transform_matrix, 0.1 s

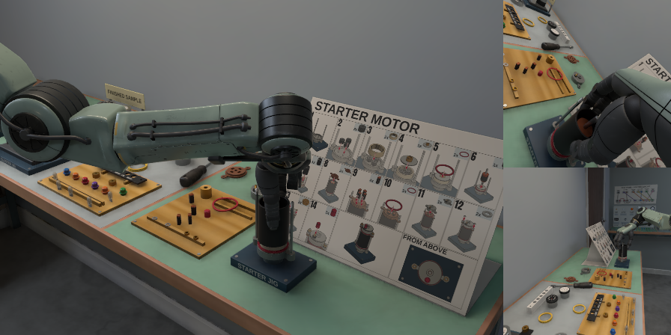R 710 112 128, 0 14 -99, -5 99 14, 48, tips 20 19 149, 31 86 150, 7 87 150, -13 51 68. Base. Camera 764 -689 580, -10 90 -42, 99 11 -1
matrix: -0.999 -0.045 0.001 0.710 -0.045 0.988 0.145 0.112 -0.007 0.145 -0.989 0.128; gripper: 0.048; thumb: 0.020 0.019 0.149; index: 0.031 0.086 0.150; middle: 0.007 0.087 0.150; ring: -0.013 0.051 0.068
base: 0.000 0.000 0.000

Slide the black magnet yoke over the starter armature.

matrix: -0.999 -0.045 0.001 0.710 -0.044 0.988 0.145 0.112 -0.008 0.144 -0.989 0.122; gripper: 0.033; thumb: 0.021 0.046 0.144; index: 0.030 0.073 0.147; middle: 0.007 0.075 0.146; ring: -0.013 0.050 0.068
base: 0.000 0.000 -0.001
